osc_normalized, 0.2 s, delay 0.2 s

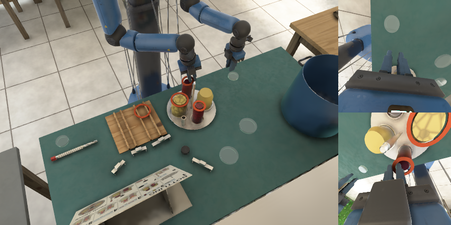R 328 59 154, 3 20 -98, -25 -95 -20, 13. L 329 280 132, -1 0 -100, 100 0 -1, 18. Base. Camera 972 -371 1013, -50 24 -83, 44 90 0

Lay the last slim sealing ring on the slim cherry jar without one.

[0.000, 0.000, 0.000, 0.000, 0.000, 0.000, 0.41, 0.000, 0.000, 0.000, 0.000, 0.000, 0.000, 0.61, 0.000, 0.000, 0.000]
